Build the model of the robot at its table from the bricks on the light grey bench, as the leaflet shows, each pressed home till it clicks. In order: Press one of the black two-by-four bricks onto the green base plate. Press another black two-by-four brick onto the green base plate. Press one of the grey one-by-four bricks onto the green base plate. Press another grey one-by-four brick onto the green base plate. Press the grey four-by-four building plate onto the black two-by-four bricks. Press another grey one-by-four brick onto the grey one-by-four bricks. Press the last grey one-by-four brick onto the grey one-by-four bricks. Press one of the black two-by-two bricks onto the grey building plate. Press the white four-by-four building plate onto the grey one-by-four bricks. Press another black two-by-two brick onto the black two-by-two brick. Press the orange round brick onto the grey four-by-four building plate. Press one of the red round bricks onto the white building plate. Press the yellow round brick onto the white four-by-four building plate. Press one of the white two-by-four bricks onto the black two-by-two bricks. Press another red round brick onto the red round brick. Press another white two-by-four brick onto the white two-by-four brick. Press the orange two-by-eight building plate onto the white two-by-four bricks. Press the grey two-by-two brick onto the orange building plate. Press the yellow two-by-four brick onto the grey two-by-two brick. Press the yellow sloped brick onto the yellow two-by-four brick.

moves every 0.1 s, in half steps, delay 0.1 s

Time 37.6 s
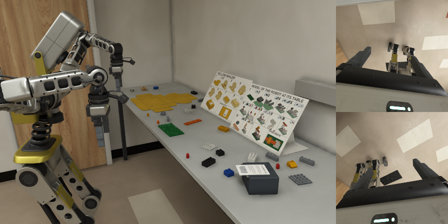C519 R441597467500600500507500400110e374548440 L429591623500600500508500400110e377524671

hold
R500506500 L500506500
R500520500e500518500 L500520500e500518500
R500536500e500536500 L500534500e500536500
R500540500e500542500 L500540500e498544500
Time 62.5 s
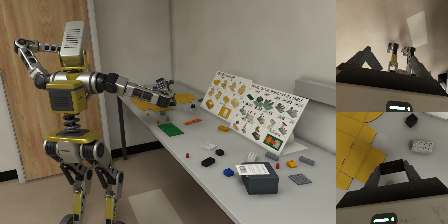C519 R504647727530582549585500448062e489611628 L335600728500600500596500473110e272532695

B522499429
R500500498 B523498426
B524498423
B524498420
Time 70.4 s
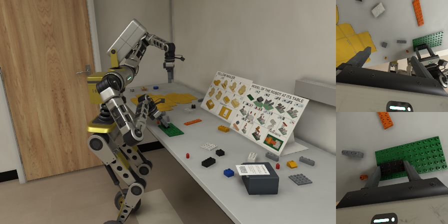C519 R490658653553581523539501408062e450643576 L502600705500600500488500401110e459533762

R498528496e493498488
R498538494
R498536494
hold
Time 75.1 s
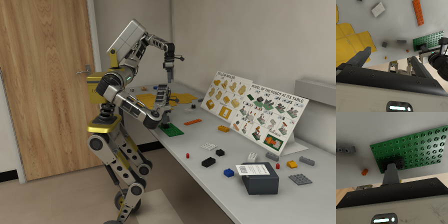C519 R489656653500600501539500408000e475624585 L501600705500600500488500401110e459533762

R500496500e510482495
hold
hold
R500500500
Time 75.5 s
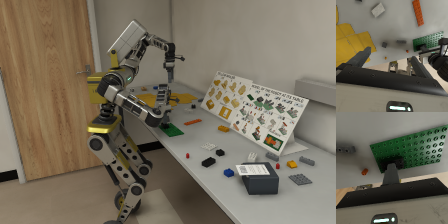C519 R489655653500600500538500408000e477621585 L502600705500600500488500401110e459533762

R500496500
R500474496e514470493
R505454488500504498500e523442479
R519458457500514498500e513426447
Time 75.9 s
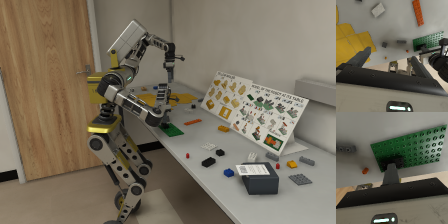C519 R489653652500600500539500408000e479618584 L502600705500600500488500401110e459533762

R531474424502524498540e493426419
R538484404502528496540e470448406
R538490400500528494540
R540494400500528494540
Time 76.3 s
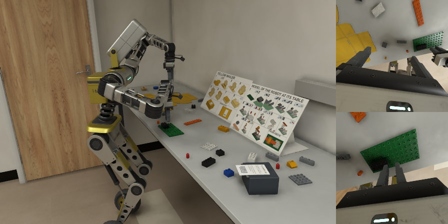C519 R496646638502600501524500403034e478604569 L502600705500600500488500401110e459533762

R540496400500530496540
R541498398500530496500
R539498398500530496500
R540498400498528494500
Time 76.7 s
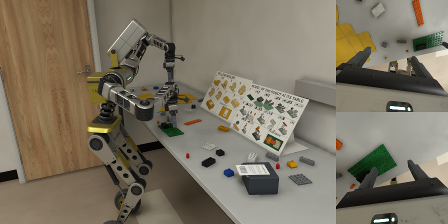C519 R505645617506600501502500400084e467601554 L502600705500600500488499401110e459533762

R540498400498528494500
R541498398498530496500
R539498398498530496500
R539498398496528494500e471484478
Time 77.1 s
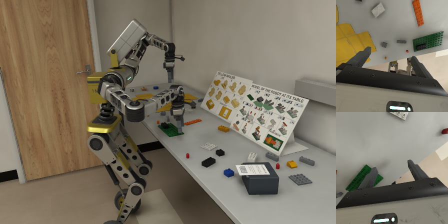C519 R514645595509600498480500402084e458599546 L502600705500600500488500401110e459533762

R539498398496530494500e477484483
R540496400498530496500e485488489
R540496400498528496500
R541498398496528494500
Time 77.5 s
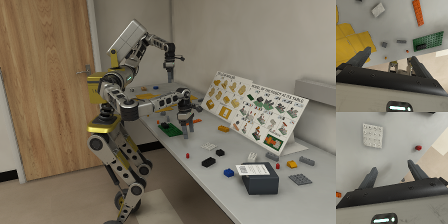C519 R523644573512599495459500409084e453596542 L502600705500600500488500401110e459533762

R539500398496530494500
R539500398496530496500
R538502400496528496500
R538508406494526496500
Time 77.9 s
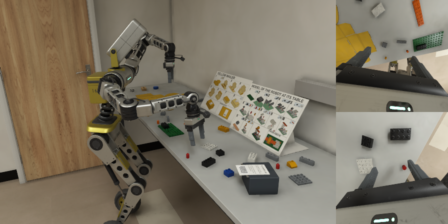C519 R532644551514599490440500420084e454595542 L502600705500600500488500401110e459532762

R533514418496524496500
R521524447496518498500
R510530477
R504524494498502500500
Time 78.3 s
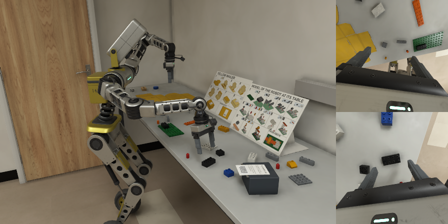C519 R539647534514598486427500432084e459596546 L502600705500600500488500401110e459532762

hold
hold
hold
hold
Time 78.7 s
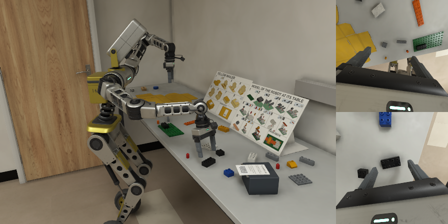C519 R540650533514598485426500432084e460597547 L502600705500600500488500401110e459532762

R506512500511500509500
R512524501521500517500
R510534505521500519500
R502540506517500515500
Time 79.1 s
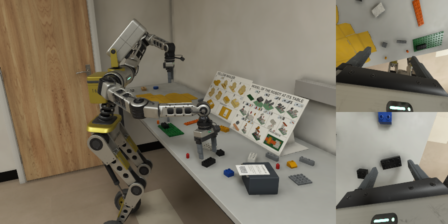C519 R541652533507599492426500432084e466597552 L502600705500600500488500401110e459532762

R498542502510500507500
R498536500
R498522498
hold
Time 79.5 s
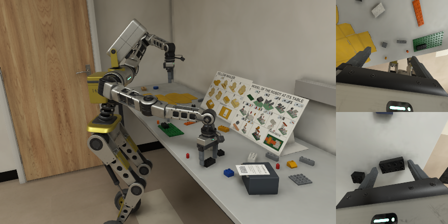C519 R541661534500600500426500432084e474598561 L502600705500600500488500401110e459532762

hold
R500500500500500500460
R500500500500500500460
R500500500500500500460
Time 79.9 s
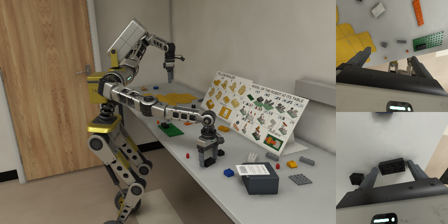C519 R541662534500600500426500432075e474598561 L502600705500600500488500401110e459532762

R500500500500500500490
R500500498500500500490
R500500500500500500490
hold
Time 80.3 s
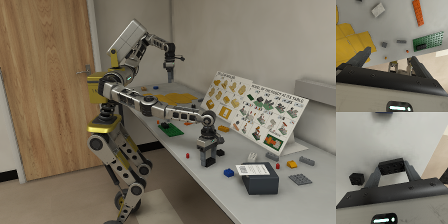C519 R541662534500600500427500432062e475598561 L502600705500600500488500401110e459532762

R500500500
hold
hold
hold
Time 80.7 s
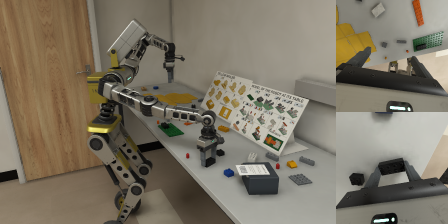C519 R541662534500600500426500432062e475598561 L502600705500600500488500401110e459532762

R500474506500496500500
R497450514500492500500
R488448533500486500500e461490453
R480460555500482500500e455496453
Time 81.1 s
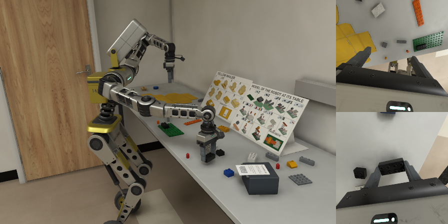C519 R540655536501600500429500429062e472597558 L502600705500600500488500401110e459532762

R475470571500480502500e458502463
R470478588502476502500e464506472
R463488602502472502500e467506476
R463494606502470500500
